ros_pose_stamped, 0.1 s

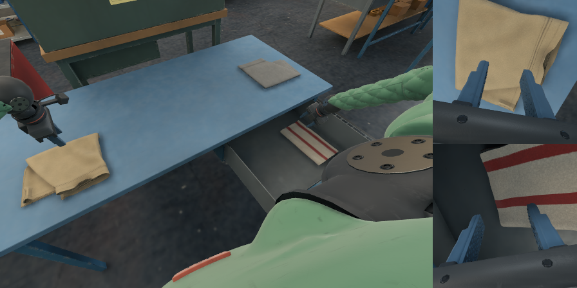R 524 -916 679, 41 -1 -91, -91 -1 -41, 55. L 762 161 999, 22 0 -98, -98 2 -22, 41. Base. Head -33 52. Camera 124 -46 1513, 51 -33 -79, -54 -84 0
right_pose: {position: {x: 0.5240, y: -0.9161, z: 0.6788}, orientation: {x: -0.696, y: 0.687, z: -0.152, w: 0.145}}
right_gripper: {position: 0.0548}
left_pose: {position: {x: 0.7618, y: 0.1611, z: 0.9993}, orientation: {x: -0.697, y: 0.709, z: -0.075, w: 0.079}}
left_gripper: {position: 0.0409}
base: {forward: 0.0000, left: 0.0000, turn_left: 0.000}
head: {pan: -0.575, tilt: 0.908}

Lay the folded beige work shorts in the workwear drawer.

right_pose: {position: {x: 0.4984, y: -0.9078, z: 0.7220}, orientation: {x: -0.727, y: 0.662, z: -0.134, w: 0.124}}
right_gripper: {position: 0.0578}
left_pose: {position: {x: 0.7622, y: 0.1609, z: 0.9991}, orientation: {x: -0.697, y: 0.709, z: -0.075, w: 0.078}}
